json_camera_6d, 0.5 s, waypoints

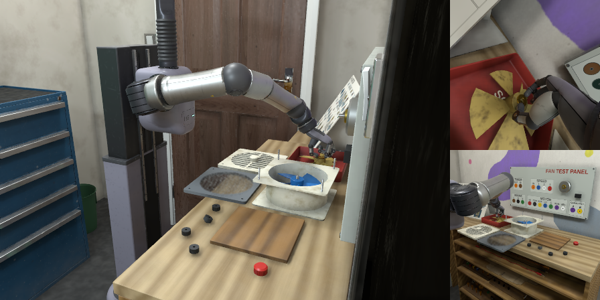R 334 29 1218, 0 94 33, 96 9 -25, 9, tips 15 25 90, 14 56 92, 5 36 57, -9 34 50. Base. Camera 463, 0 -94 -33
{"arm": {"position": [0.334, 0.029, 1.218], "rotation": [0.263, -0.318, 0.911, 0.965, 0.087, -0.248], "gripper": 0.009, "thumb": [0.015, 0.025, 0.090], "index": [0.014, 0.056, 0.092], "middle": [0.005, 0.036, 0.057], "ring": [-0.009, 0.034, 0.050]}, "base": [0.000, 0.000, 0.000]}

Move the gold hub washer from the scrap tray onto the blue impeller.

{"arm": {"position": [0.335, 0.017, 1.213], "rotation": [0.263, -0.318, 0.911, 0.965, 0.087, -0.248], "gripper": 0.000, "thumb": [0.015, 0.028, 0.088], "index": [0.015, 0.053, 0.090], "middle": [0.005, 0.038, 0.055], "ring": [-0.009, 0.035, 0.048]}, "base": [0.000, 0.000, 0.000]}
